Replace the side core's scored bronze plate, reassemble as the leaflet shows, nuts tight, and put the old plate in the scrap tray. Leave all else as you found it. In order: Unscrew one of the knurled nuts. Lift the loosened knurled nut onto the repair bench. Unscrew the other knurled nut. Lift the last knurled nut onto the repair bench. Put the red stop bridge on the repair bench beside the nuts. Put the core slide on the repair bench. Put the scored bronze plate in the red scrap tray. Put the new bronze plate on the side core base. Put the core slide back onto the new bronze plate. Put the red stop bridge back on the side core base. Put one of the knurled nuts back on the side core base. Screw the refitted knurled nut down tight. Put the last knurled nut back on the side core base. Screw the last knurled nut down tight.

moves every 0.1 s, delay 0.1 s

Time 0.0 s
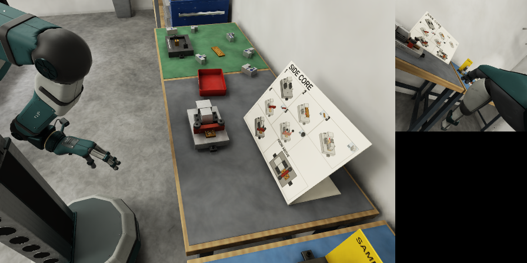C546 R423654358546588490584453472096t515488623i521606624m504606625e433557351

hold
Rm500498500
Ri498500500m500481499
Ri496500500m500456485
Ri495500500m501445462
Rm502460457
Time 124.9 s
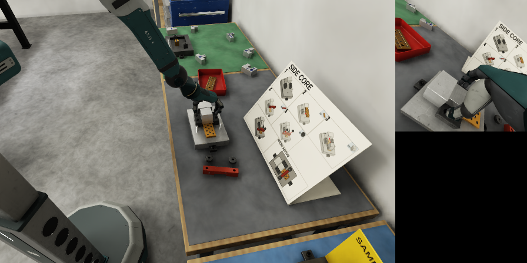C546 R505660429498599512598500517071t515504624i521590626m504590626e436532400

R500471472501503491500t500472490i500529486m500531487
R500482451502505485500t501477488i500520487
R500493440501507481500t499487491i500511492
R500500436500507480500t500494495
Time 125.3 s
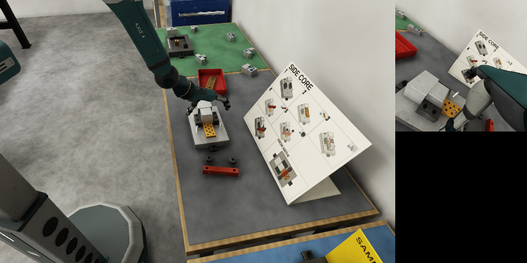C546 R505649416514598513598484512096t516471614i521622613m504623614e436522394

R499506435498508479500
R500508435497508479500
R500510436496509480500
R500511439496509481500
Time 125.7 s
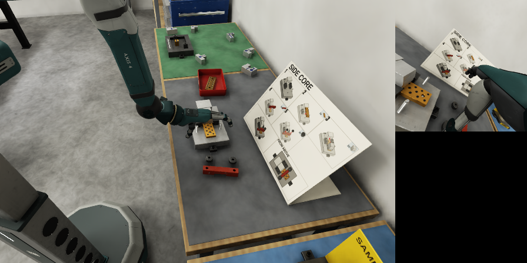C546 R507651390543590508590457502096t515468611i521624611m504625613e439528381

R500511448496508483500
R500509460496506487500
R500505477498504492500
R500502490
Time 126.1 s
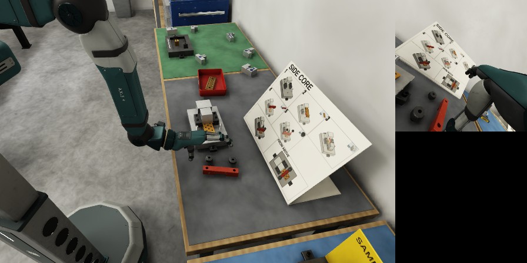C546 R507654370562579498579438496096t515468611i521624611m504625613e440543369

hold
hold
hold
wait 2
R506507500501500512500
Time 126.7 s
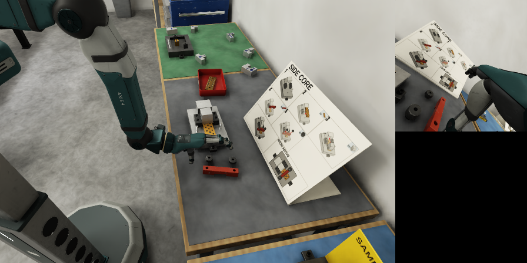C546 R508654369562578497578438496096t515468611i521624611m504625613e440543368

R513514500503501523500
R516516499504501528500
R515517499504501528500
R515517499503502528500
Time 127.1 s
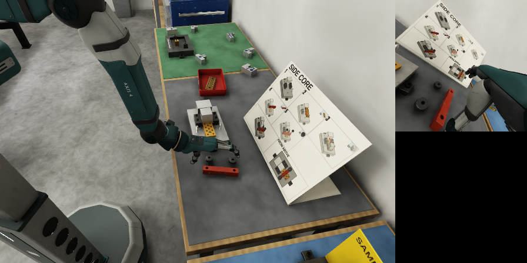C546 R512661369536593500593464493096t515468611i521624611m504625613e440538368

R515517499503502527500
R511521499502502522500
R507525499502501515500
R503522499501500508500
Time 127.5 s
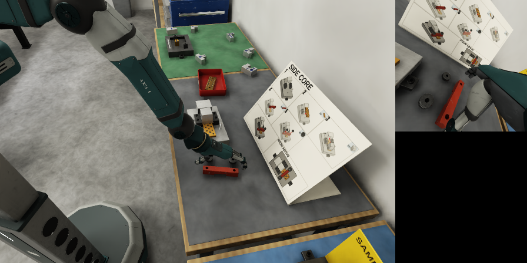C546 R516670369502600504599499490096t515468611i521624611m504625613e440541368

R500516500
R499509500500500500500
hold
hold
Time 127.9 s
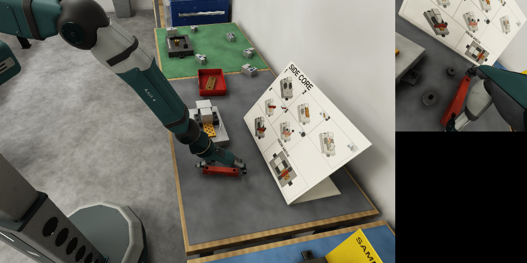C546 R516676369497600504599503490096t515468611i521624611m504625613e440549368

hold
Rt500505504i500496504m500495504
hold
Ri500495504m500495504
Rt500502501i500493505m500495504
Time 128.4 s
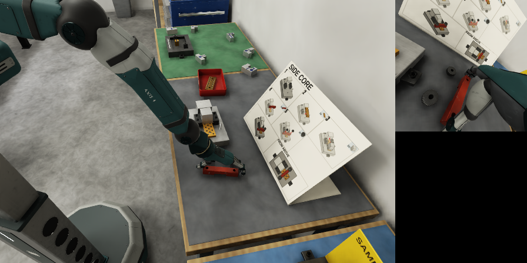C546 R516676369498600504599503490096t515472614i521621615m504621616e440549368

Rt500502500i500493504m500495503
Rt500502500i500499500m500495503
Rt500503502m500495503
Rt500504502i500501499m500498501
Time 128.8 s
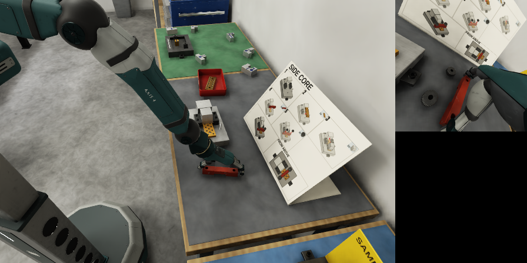C546 R516676369498600504599503490096t515476616i521618617m504615620e440549368

Rt500504503m500500499
R500500500t500505503i500497502m500496501
Rt500515505i499489504m500490502
Rt501527507i499482506m500486503
R500493501t501531507i499481505m500485503
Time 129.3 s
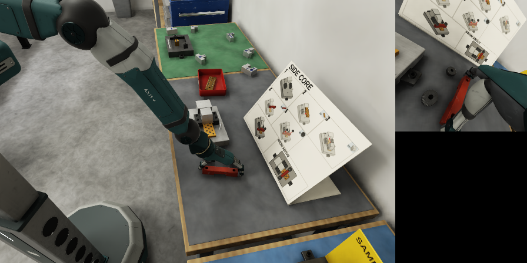C546 R516676369498600504599503490096t515478618i521616618m504615620e440549368

R499479503i500482505m500485503
R499466512500498500500
R496460525500495500500
R493464538500493500500
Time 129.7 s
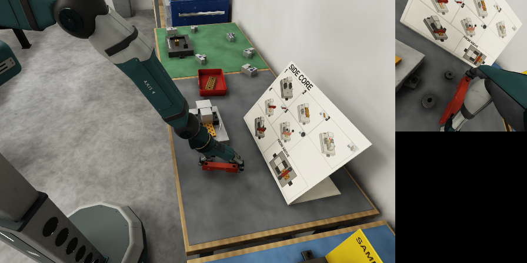C546 R516669371497600504600503491096t516480618i521614618m504614621e440541369

R492473545500492500500
R491481550500491500500
R490487552500491500500
R490492553500491501500
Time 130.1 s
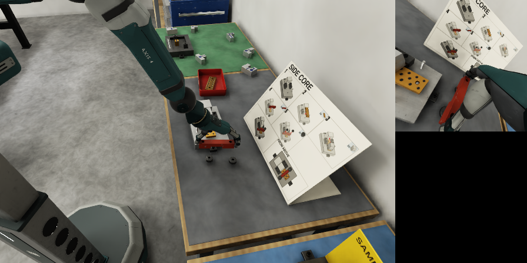C546 R512657388498600504600502502096t516479618i521614618m504614621e440529379

R490496552500491501500
R492499546500492500500
R493501537500493500500
R495502525500496500500
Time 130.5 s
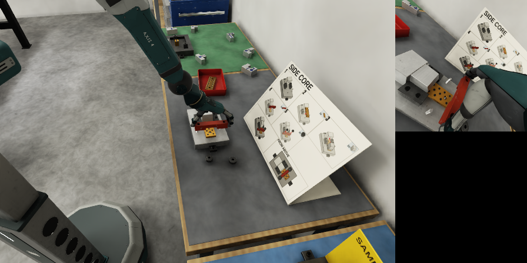C546 R509656409496600503599503515096t516479618i521614618m504614621e438527390

hold
R499499504t499529506m500485503
hold
R499498501500500500500
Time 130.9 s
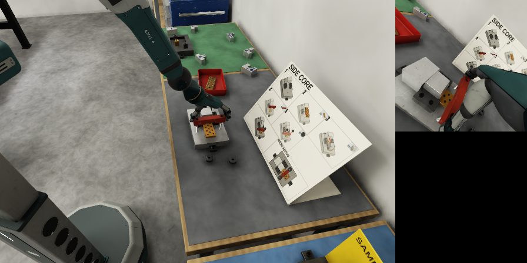C546 R507657415496600503598503519096t516479618i521614618m504614621e437528393

hold
hold
R500499499
hold
R500500499
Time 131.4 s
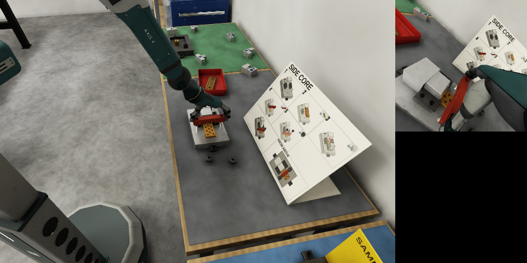C546 R507657415496600504598503519096t516480618i521614618m504614621e437528393

R500502499500500499500
R501504499
R501505500500500499500
R500505500t498528506i500484505m500484503
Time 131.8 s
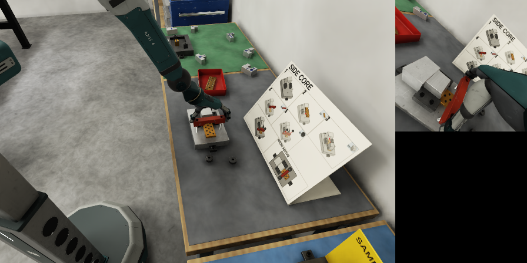C546 R507658415497600504598502519096t516480618i521614618m504614621e437529393

R499505500
R499506500
R500509500
R500512500
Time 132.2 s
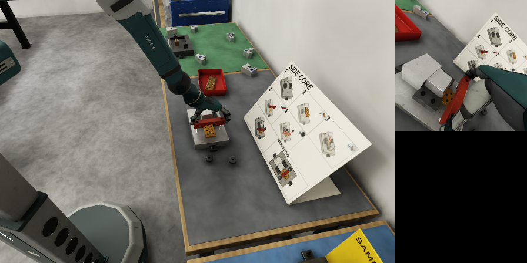C546 R507661415497600504598502519096t515480618i522614618m505614622e438532393

R500513499
R500512499
R500510499
R500506500
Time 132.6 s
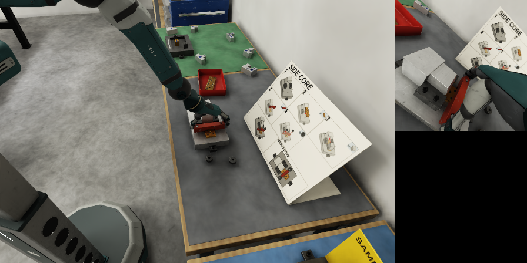C546 R507666415497600504598502519096t515480618i522614618m505614622e438537393

R500502500
hold
hold
R500502500t498514504i500492503m500492502
Rt499500500i499500500m500500501
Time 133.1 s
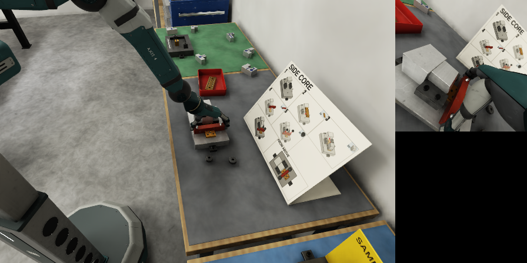C546 R507668415497600504598502519096t516480618i522614618m505614622e438539393

Rt499498499i500502499m500502499
Rt501496498i500504497m500504497
R500501501t500492495i500509493m500510491
Rt499491494i499511492m499510492
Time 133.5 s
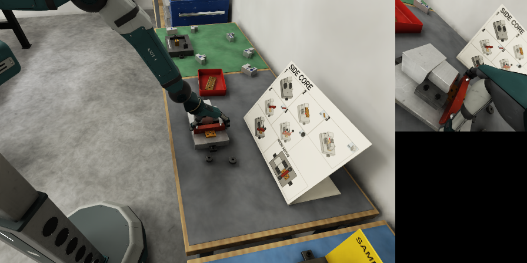C546 R508668415497600504598502519096t517477617i522617617m505616620e438539393

Rt497493494i499505497m499506495
Rt498498497
R500495500t500501500
R500487500
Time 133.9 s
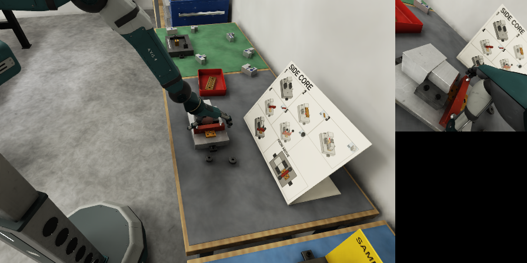C546 R508668415497600504598502519096t515467610i521625611m504625613e438540393

R500480500
R499480500
R499485500
R500493500
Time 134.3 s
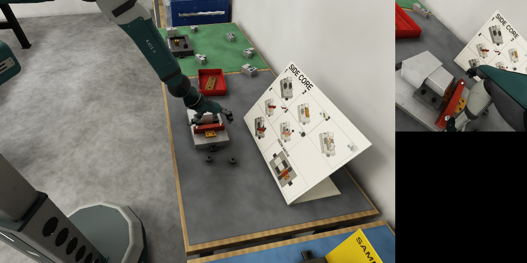C546 R508662415498600504598502519096t515469611i521624612m504625613e438533393

hold
hold
hold
Rt500500501i500499501m500499500
Rt500504504i498495505m500485503
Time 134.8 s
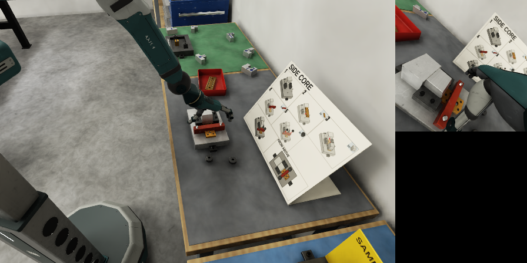C546 R508660415497600504598502519096t515469611i521624612m504625613e438531393

Rt502509507i496489509m500444497
Rt502514509i495484510m501429477
Rt501515508i496485507m502442463
Rt501510505i498491504
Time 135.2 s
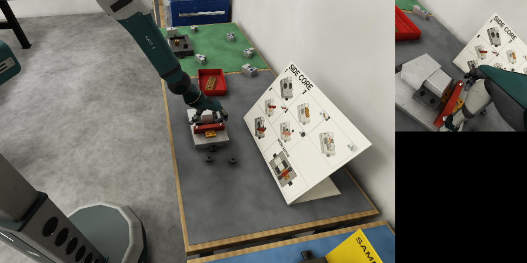C546 R508660415497600504598502519091t517480620i517612621m505560601e438531393

Rt498506502m501492485
Rm501498493
Rm500499494
R501498494501501497500t500516501i500488502m500499496
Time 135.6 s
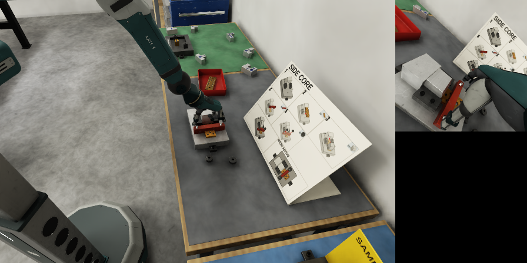C546 R508660415497600504598502519072t515488623i515606624m506544577e438531393

R504496483502502491500t500517502
R507495475502503486500t500514501i500486501
R507496471502504483500t500512500i500489500
R507497471502504483500t500511500i500489500
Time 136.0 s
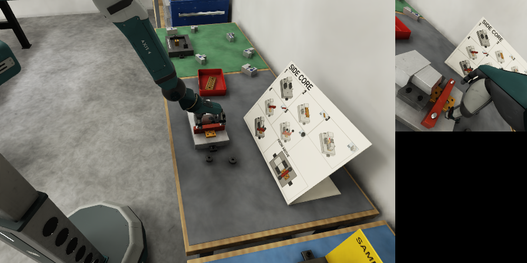C546 R510658408512599506598487515047t515505625i515591626m506544575e438530390

R507499471501504483500t500512500i500489500
R508500470501504483500i500489500
R508501470501505483500t500506499i500493499m500500499
R508501470500505483500t500501500i500496500m500500499
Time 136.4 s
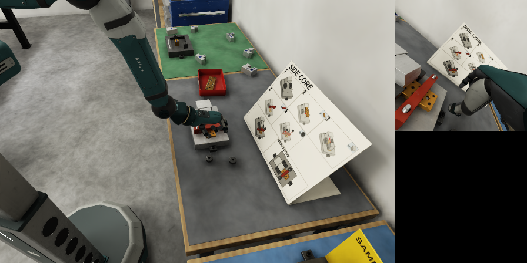C546 R514657396536593506593464509028t515517625i515577626m506544574e440535383

R508502471500504483500t500506499i500491499
R508504472500504484500t501518496i502480496m500500497
R507505473499504484500t500499500i500501500m500500501
R505504479499503488500
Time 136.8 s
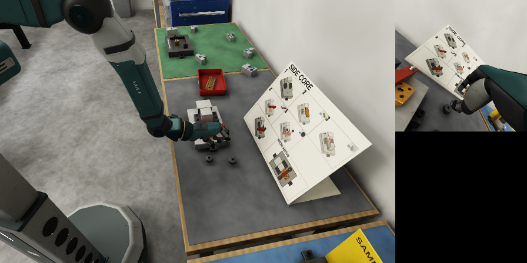C546 R518658384557582503582443503009t516529623i517562623m506544572e440545377

R502502489t499490502m500500502
R500501497500501498500
R500500500500500499500
R500500500
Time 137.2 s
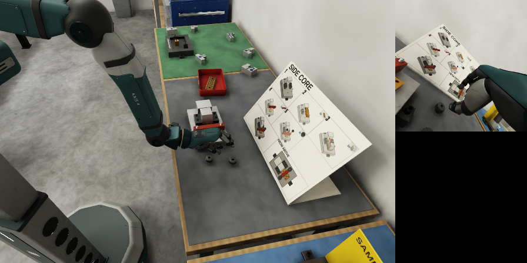C546 R520659380563577501577437502024t515519625i516574625m506544574e439551374

hold
hold
hold
R506505501494498510500
R512511502488496519500
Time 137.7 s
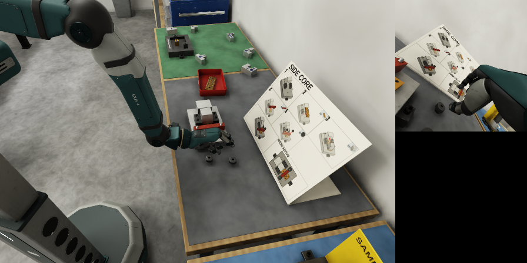C546 R520659380562578501578438503025t515519625i516574625m506544574e439551374

R515512502486494524500
R513513502486492525500
R513512502487491524500
R513514502488491524500
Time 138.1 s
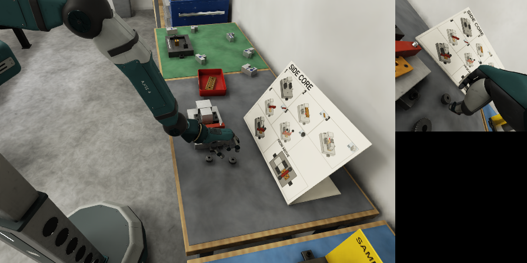C546 R525665380534593488593469521025t515519625i516574625m506544574e440546375

R512516502490491521500
R509518502492492517500
R504518501495495510500
R501515500
